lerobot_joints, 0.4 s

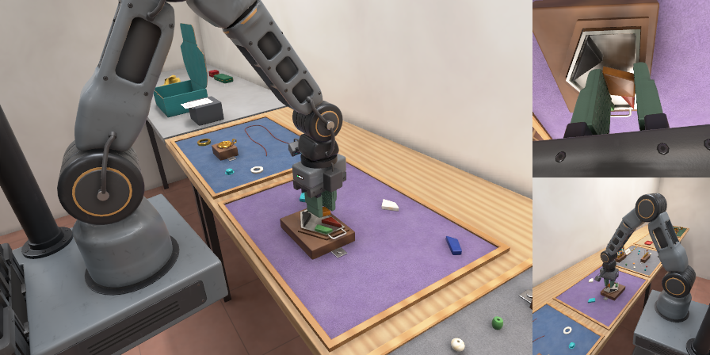R joints 11 25 123 0 32 -102, 426 -69 59, 0 0 -100, 100 2 0, 24. Torso joints 532. Base. Camera 21 -557 477, 44 76 -47, 83 -55 -11
{"j1.pos": 10.5, "j2.pos": 24.6, "j3.pos": 123.2, "j4.pos": -0.4, "j5.pos": 32.1, "j6.pos": -101.6, "grip.pos": 26, "t1.pos": 532.3, "forward.pos": 0.0, "left.pos": 0.0, "turn_left.pos": 0.0}

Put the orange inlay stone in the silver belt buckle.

{"j1.pos": 10.4, "j2.pos": 25.9, "j3.pos": 123.3, "j4.pos": -0.7, "j5.pos": 30.7, "j6.pos": -101.2, "grip.pos": 21, "t1.pos": 532.3, "forward.pos": 0.2, "left.pos": 0.0, "turn_left.pos": 0.0}
